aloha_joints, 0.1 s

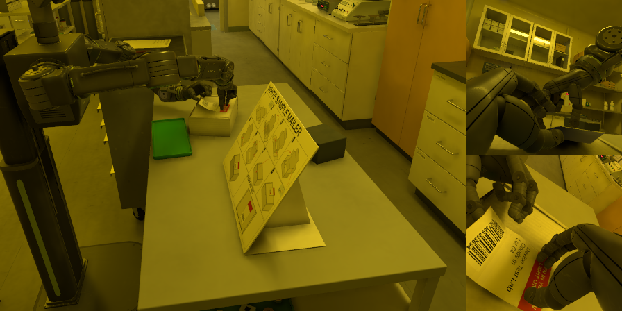R joints 98 5 -111 62 124 -40 -21, 587 102 86, -6 4 -100, 40 92 1, 34, tips 13 16 105, 19 63 105, 5 62 105, -8 34 55, -18 33 50. L joints 56 65 -90 110 84 38 27, 523 149 108, 42 -87 -24, -73 -16 -67, 23, tips 13 -19 104, 20 -54 105, 5 -55 106, -8 -34 52, -18 -34 48. Torso joints 696. Base. Camera 414 -1241 621, 13 86 -49, 99 -16 -2
[0.970, 1.138, -1.575, 1.921, 1.474, 0.661, 0.468, 0.29, 0.013, -0.019, 0.104, 0.020, -0.054, 0.105, 0.005, -0.055, 0.106, -0.008, -0.034, 0.052, -0.018, -0.034, 0.048, 1.704, 0.092, -1.945, 1.090, 2.158, -0.699, -0.367, 0.42, 0.013, 0.016, 0.105, 0.019, 0.063, 0.105, 0.005, 0.062, 0.105, -0.008, 0.034, 0.055, -0.018, 0.033, 0.050, 0.696, 0.000, 0.000, 0.000]

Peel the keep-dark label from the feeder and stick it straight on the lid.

[0.970, 1.137, -1.575, 1.918, 1.474, 0.661, 0.470, 0.24, 0.013, -0.023, 0.104, 0.020, -0.053, 0.105, 0.005, -0.055, 0.105, -0.008, -0.034, 0.054, -0.018, -0.034, 0.048, 1.693, 0.089, -1.947, 1.082, 2.158, -0.699, -0.372, 0.39, 0.013, 0.018, 0.105, 0.019, 0.063, 0.105, 0.005, 0.062, 0.106, -0.008, 0.034, 0.055, -0.018, 0.033, 0.050, 0.695, 0.000, 0.000, 0.000]
